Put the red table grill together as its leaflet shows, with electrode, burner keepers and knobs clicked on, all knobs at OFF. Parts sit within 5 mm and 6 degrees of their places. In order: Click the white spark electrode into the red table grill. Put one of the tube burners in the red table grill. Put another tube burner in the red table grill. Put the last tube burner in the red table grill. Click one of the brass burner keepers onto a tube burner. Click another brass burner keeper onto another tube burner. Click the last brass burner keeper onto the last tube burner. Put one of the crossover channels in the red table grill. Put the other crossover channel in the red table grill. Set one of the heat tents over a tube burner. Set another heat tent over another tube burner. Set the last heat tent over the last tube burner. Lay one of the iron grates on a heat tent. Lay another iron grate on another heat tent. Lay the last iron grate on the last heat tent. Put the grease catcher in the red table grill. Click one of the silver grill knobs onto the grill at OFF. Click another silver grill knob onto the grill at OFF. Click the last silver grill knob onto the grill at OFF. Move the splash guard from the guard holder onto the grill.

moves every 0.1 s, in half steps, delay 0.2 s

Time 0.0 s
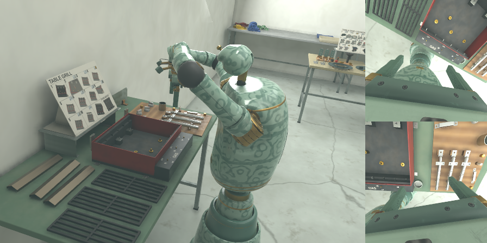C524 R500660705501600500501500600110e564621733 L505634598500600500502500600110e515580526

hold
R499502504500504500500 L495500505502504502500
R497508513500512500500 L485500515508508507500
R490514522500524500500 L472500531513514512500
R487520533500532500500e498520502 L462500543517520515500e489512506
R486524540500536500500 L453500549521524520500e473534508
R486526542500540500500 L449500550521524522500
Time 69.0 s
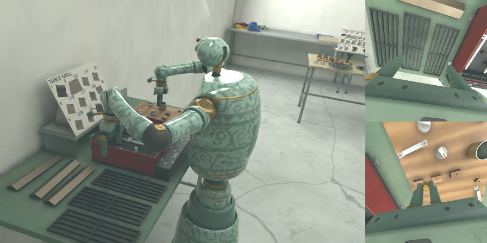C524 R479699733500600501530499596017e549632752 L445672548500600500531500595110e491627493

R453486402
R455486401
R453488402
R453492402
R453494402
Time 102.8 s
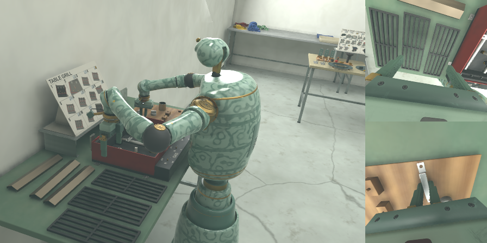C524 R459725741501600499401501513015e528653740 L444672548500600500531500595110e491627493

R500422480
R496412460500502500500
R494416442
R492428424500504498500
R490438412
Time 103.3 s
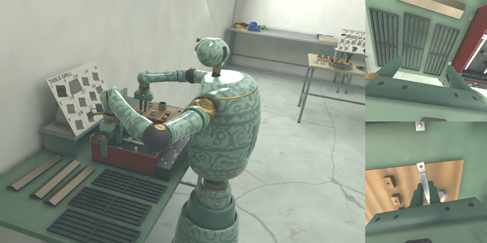C524 R457705732500600500401500515015e529645742 L445672548500600500531500595110e491627493

R488450404500504498500
R489462398500504498500
R488472394500504500500
R490480394498504500500
R490484394498504500500
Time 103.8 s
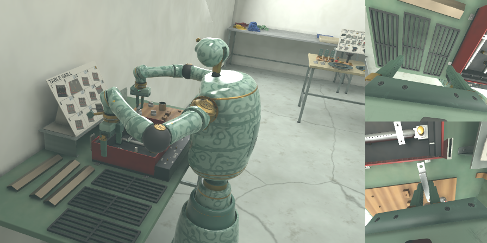C524 R454694706501600500402500519015e520638737 L444672548500600500531500595110e491627493

R488490394500504500500
R487496392500504500500
R487500392500506500500
R490504394
R490508394498504500500
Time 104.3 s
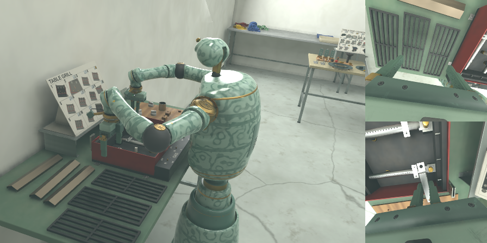C524 R451693681501600500403501523015e507636725 L444672548500600500531500595110e491627493

R488512394498504500500
R488516396500504502500
R488522396500504502500
R489528398498506502500
R490536404
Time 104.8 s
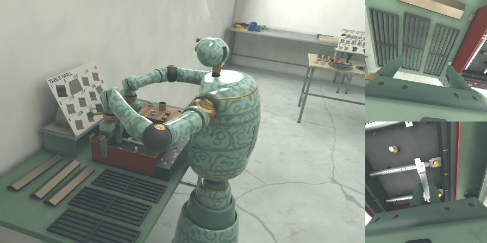C524 R447698650501600500404501527015e495637705 L444672548500600500531500595110e491627493

R492544414498504500500
R492544434
R496540462
R499526486
R500512498500500502500
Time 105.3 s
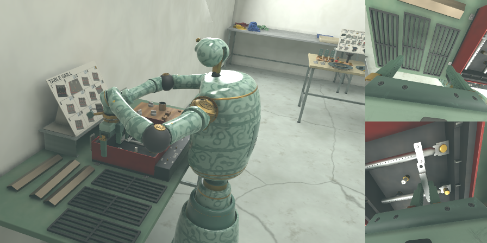C524 R444708634501600500404501529015e491644687 L444672548500600500531500595110e491627493

hold
hold
hold
R500506502
R501512504500502500500
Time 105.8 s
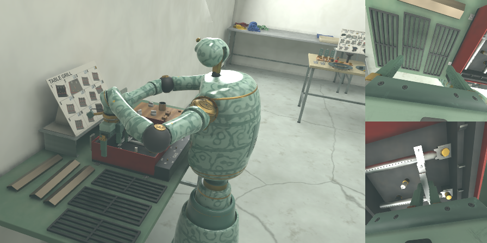C524 R444709633500600500404500529015e491645687 L444672548500600500531500595110e491627493

R500516502
R500514502
R502512500
R502510500
R502508500
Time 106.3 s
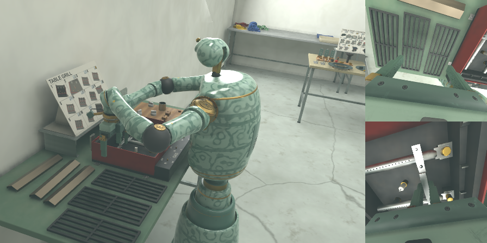C524 R444713634500600500405500530015e492647686 L444672548500600500531500595110e491627493

hold
R500500502
hold
R500500502502500500515
hold
hold
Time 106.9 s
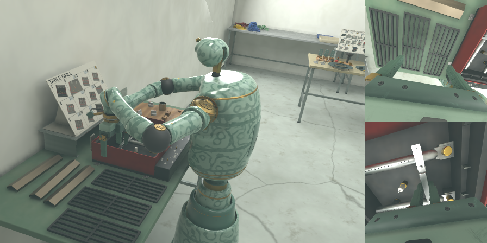C524 R444714634500600500405500530030e492648686 L444672548500600500531500595110e491627493

hold
R502496500
R502482500
R503462503
R506442517500504500500
R514430536500508500500e502448547
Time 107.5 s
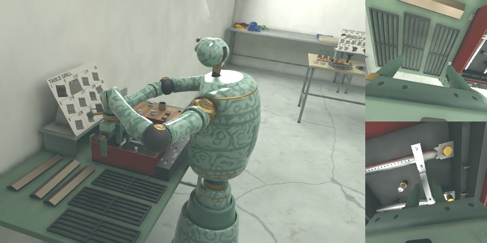C524 R444712634500600501405500530030e491645687 L444672548500600500531500595110e491627493

R523434562500514500500
R532444583500520498500
R536460594500522498500
R540470600500522498508
R544478601500524498500
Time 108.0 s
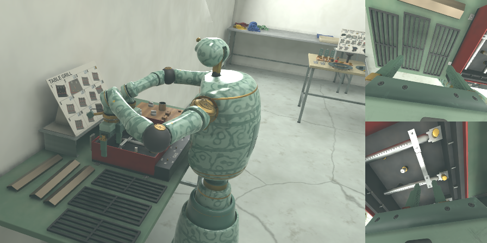C524 R450696648500600500409500541030e496634706 L445672548500600500531500595110e491626493

R546484601500524498500
R546490601500524498500
R548494602502524498500
R550496602502524498500
R552498599500524500500
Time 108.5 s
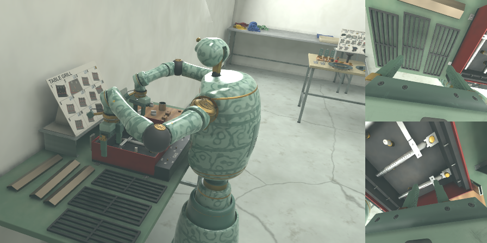C524 R461692674500600500420500559038e511630730 L444672548500600500531500595110e491627493

R554502599500524500500
R554504599502524498500
R556506599502524498500
R557508596500524498500
R559510596500524498500
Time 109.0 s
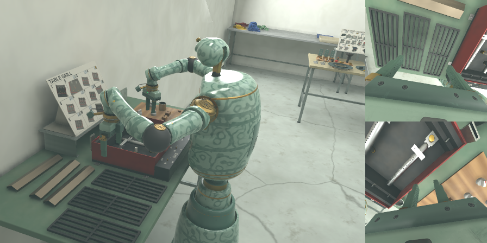C524 R476692702500600500436500577038e533629746 L444672548500600500531500595110e491627493

R561510595500524500500
R561512593502524500500
R562514591502524500500
R562514589500524498500
R564516589500524498500
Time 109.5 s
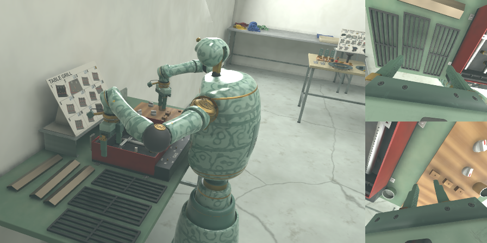C524 R491695724500600500452500588038e559632754 L445672548500600500531500595110e491627493

R566518588502522500500
R567518586502522500500
R569520584500524500500
R567522584500524500500
R569524584502522500500
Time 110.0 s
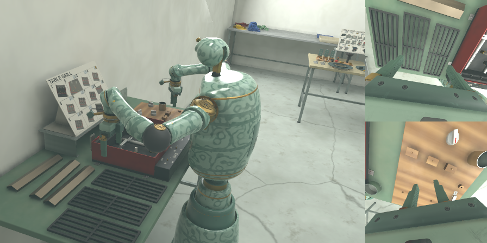C524 R508699747500600500472500596038e581633753 L445672548500600500531500595110e491627493

R570526581502522500500
R572530579500522500500
R570534577500522500500e539502490
R566538570500522500500e529504492
R560542561502520500500e521504493
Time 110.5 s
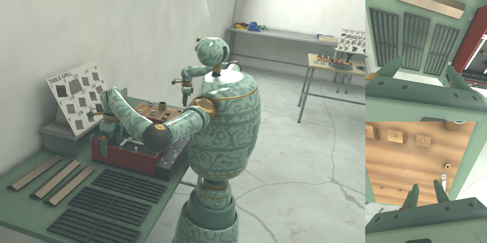C524 R527706768500600499492501600038e594632750 L445672548500600500531500595110e491627493

R542538542502512500500e508502498
R523532524502506500500e500502502
R508518509e498502502
hold
hold
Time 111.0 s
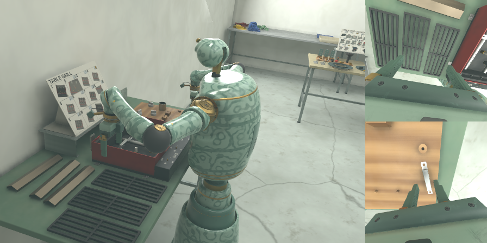C524 R538716780500600500505500600038e596633749 L445672548500600500531500595110e491627493

hold
R504520501
R506542501500502500500
R504546501
R500536502
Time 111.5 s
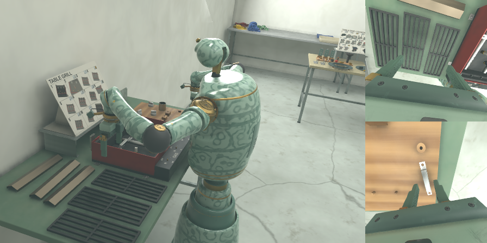C524 R539719780500600500505500600038e595633749 L445672548500600500531500595110e491627493

R500520500500500502500
hold
hold
hold
R500500500500500500462
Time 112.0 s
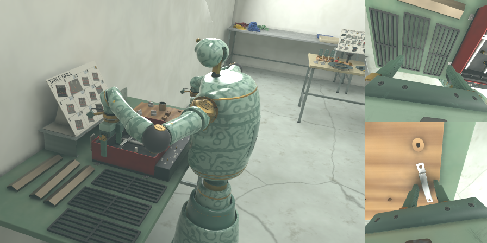C524 R539726780500600500505500600038e593634750 L445672548500600500531500595110e491627493

hold
hold
hold
R500496500
R500480498
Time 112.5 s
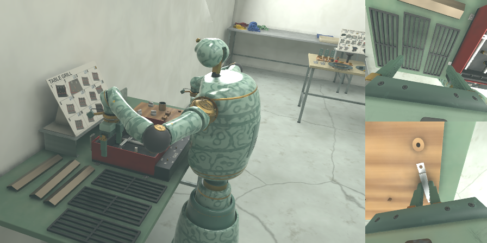C524 R539726780500600500505500600015e593634750 L445672548500600500531500595110e491627493

R496458491500496500500
R481442469500490500500
R462436447500484500500
R451440431500478498500
R444448420498474498500
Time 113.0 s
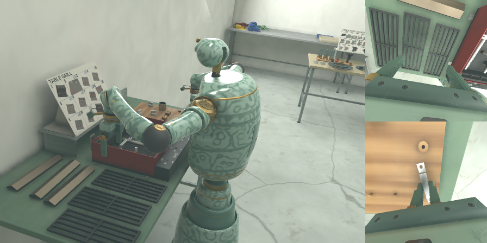C524 R536717776499600501501499600015e596633749 L445672548500600500531500595110e491627493

R441456414498472498500
R439462415500472500500
R437468413500472500500
R436472411498472500500
R438474411498472500500
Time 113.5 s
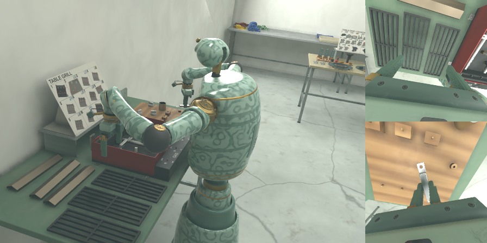C524 R519704753500600501475499597015e589633751 L445672548500600500531500595110e491627493

R438476411500472500500e425498514
R436478411500470500500e414490510
R436478411500470500500e409492505
R438482409498472500500e403498498
R438486409498472500500e405496494
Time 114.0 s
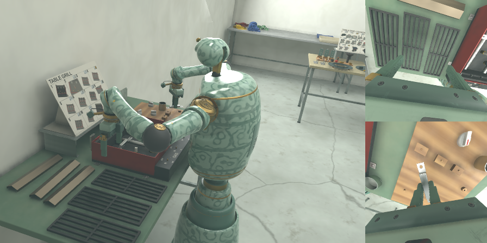C524 R502698730500600501450499587015e569632754 L445672548500600500531500595110e491627493

R436486411500470500500
R438488409500470500500
R436492409498472500500
R436494409498472500500
R438498409498470500500
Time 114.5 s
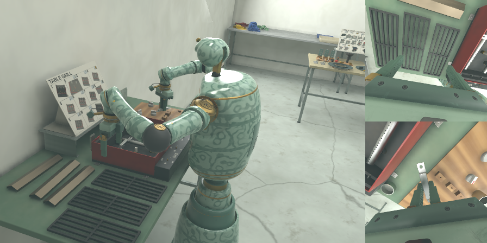C524 R487695709501600501431500572015e541631750 L444672548500600500531500595110e491627493

R438500409498470502500
R436504411498472502500
R436510411500472502500
R438518411500470502500
R439526415498472502500
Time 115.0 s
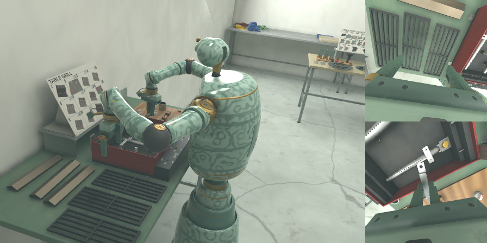C524 R469695685501600500414501552015e516633735 L445672548500600500531500595110e491627493

R445542424498476502500
R454552438498480502500
R471550461500486502500
R486540484
R498522498
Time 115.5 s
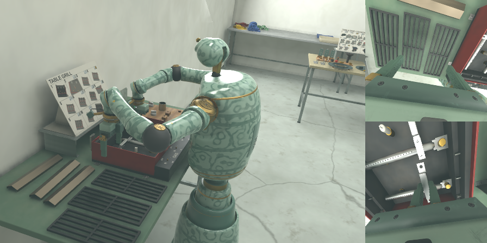C524 R455706665501600500405501530015e502641717 L444672548500600500531500595110e491627493

hold
R500500502
hold
hold
hold
R502506500
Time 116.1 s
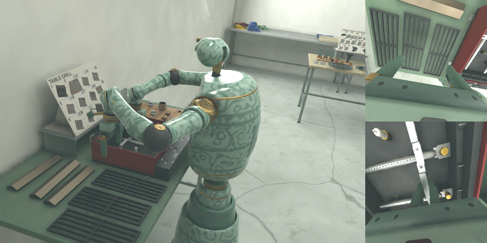C524 R454709664500600500405500530015e502643717 L444672548500600500531500595110e491627493

R502512500502502500500
R502514500
R500514500
R502514500
R502512500
hold
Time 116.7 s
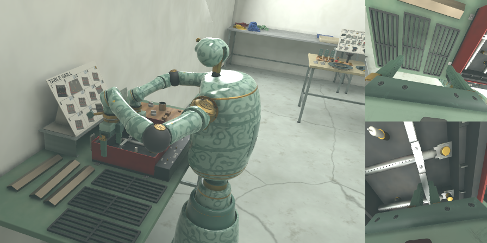C524 R454713664501600501405500531015e502645716 L444672548500600500531500595110e491627493

hold
R500502502500500500515 L496498493500508500500
R500498502 L490498484500516500500
R502482500 L482506471500526500500
R504460501500502500500 L476514464500534500462
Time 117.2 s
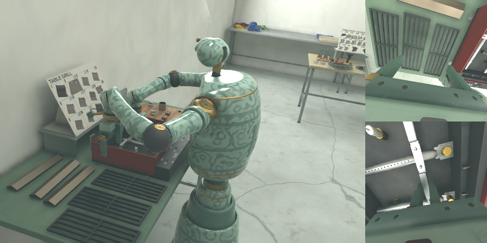C524 R454714665501600500405500531030e502646716 L443672546500600500536500593110e491627493

R512438516500510500500 L473520461500536500500
R521424532500520500500 L473522461500538500500
R533424548500530500500 L473524461500538500500
R541432559500536500540 L473524459500538502500
R544442564500540498540 L475526458500538502500
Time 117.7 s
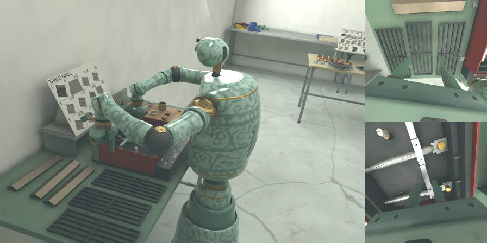C524 R457700669500600500408500540030e506635724 L437676537501600500562500578072e493629492

R545450566500540498540 L475526458500540500500
R545456566500540498540 L473528459498540500500
R546460564500540498500 L471528461500538502500
R546464564500540498500 L473528461500538502500
R544468564502540500500 L473530459500540502500
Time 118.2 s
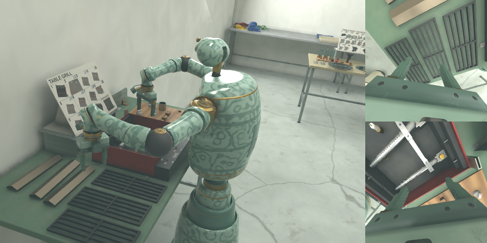C524 R469687685500600500428500570110e521624738 L429684527501600500586499552072e493630492

R545470566502540500500 L473532459498540500500
R544470564500540498500 L473532459498538500500
R544472564500540498500 L474532463500536502500
R544474564500540498500 L476532464500534502500
R545476566500540500500 L482530473500526502500
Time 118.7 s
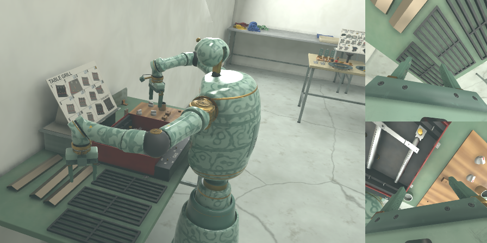C524 R482678703500600500461500592110e538619747 L421693515501600500599499516072e490632494

R545478566500540500500 L488522484500518502500
R545480566500540498500 L496512493
R547482566500540498500 L499502496
R546484564500540498500 L500500498498500500500
R544486564502540500500
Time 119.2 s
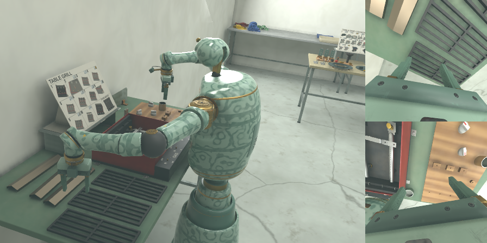C524 R492673718500600500492500600110e558620753 L418698511500600501600500502072e488633495

R542492565502538500500
R539496559500536500500
R532504544500528498500
R520512528500516498500
R509510512502508500500
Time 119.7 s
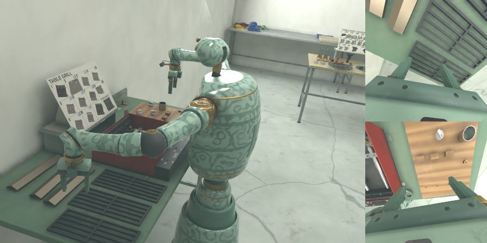C524 R503670735499600500528501596110e573624754 L418698511500600500600500502072e488633495

hold
L502498500
hold
B500500499
B498504490
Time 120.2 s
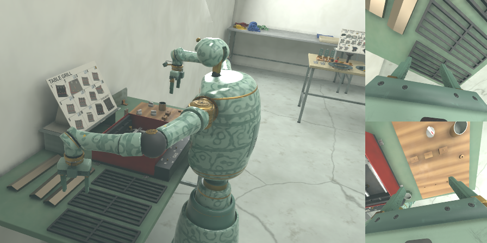C524 R505672736499600500531500595110e574625754 L418698511500600500600500502072e488633495

B494510475
B490516458
R503498497500500500500 B487522445
B485526436
B485526433
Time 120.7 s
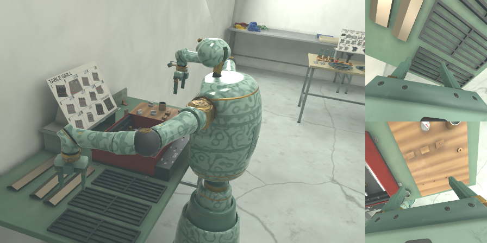C524 R517672736500600500539500592110e591625745 L411698519500600500600500493072e477633497

B486525436
B487521445
B490516459
B494509477
hold
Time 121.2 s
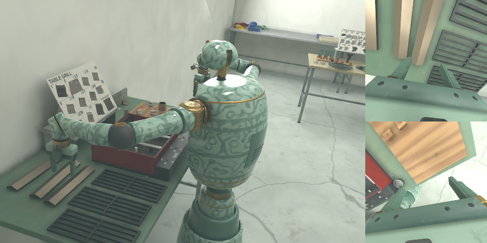C524 R549672729500600500560500580110e620625723 L396698542500600500595500470072e457633505

hold
hold
hold
hold
L500516500
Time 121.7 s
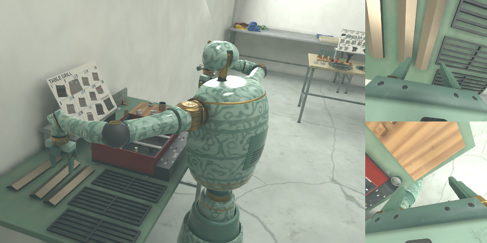C524 R551672728500600500561500579110e622625721 L395698543500600500595500469072e456633505

L500536502
L498556502
L498564502502500502500
L498554502502502502500
L498536500
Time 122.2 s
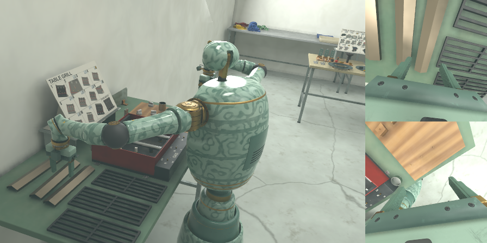C524 R551672728500600500561500580110e622625721 L395707544500600500595500469072e455635507

L500516500
hold
hold
hold
hold
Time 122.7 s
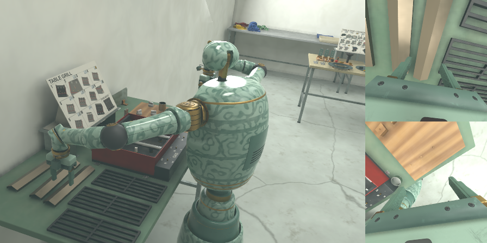C524 R551672728500600500561500580110e622625722 L395714544500600501595501468072e454636508

hold
L500498502
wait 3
L505506515
L511514534
L517524554
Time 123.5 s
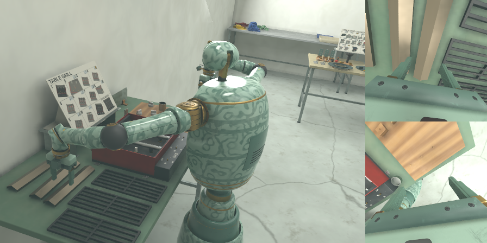C524 R551672728500600500561500580110e622625722 L395714546500600501595501468072e454636509

L519532561
L516540548
L509542523
L503538505500500502500
L500530502
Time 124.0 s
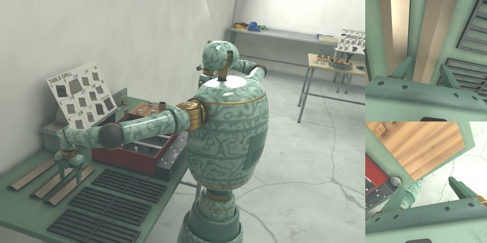C524 R551672728500600500561500580110e622625722 L399724557500600501595501468072e450640514

L500516500
hold
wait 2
L502498500500500500460
L502498500500500500460
L500500500500500500460
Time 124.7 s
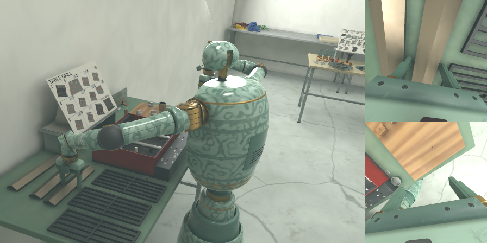C524 R551672728500600500561500580110e622625722 L399727557499600501595501468064e450641515

L500500498500500500490
L500490500500500500490
L500472500500500500490
L505448503
L511422504500496500500
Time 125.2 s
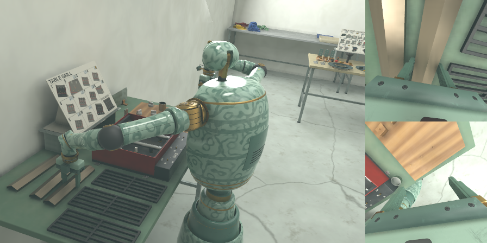C524 R551672728500600500561500580110e622625722 L399725557499600501595501468056e450640515

L523408511502492500500e515466472
L539406520502486498500
L556412531500480498500
L566420541500476498500
L572432552500474498500
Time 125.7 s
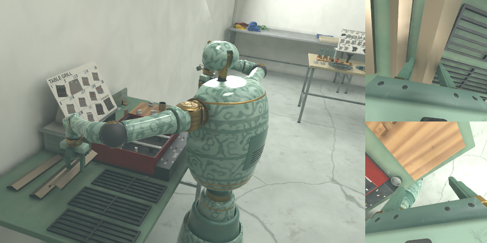C524 R551672728500600500561500580110e622625722 L408701562498600501598502480056e454633508

L576442561500470498500
L576452570500468498500
L575460576502468498500
L573468583502468498500
L571474585502466500500e467476556
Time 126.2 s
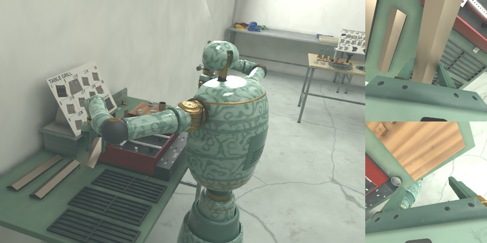C524 R551672728500600500561500580110e622625722 L426689577499600501600501505056e453630509

L568478590500466500500
L565480593500466500500
L561486595502466498500
L555490597502466498500
L554494599502466500500
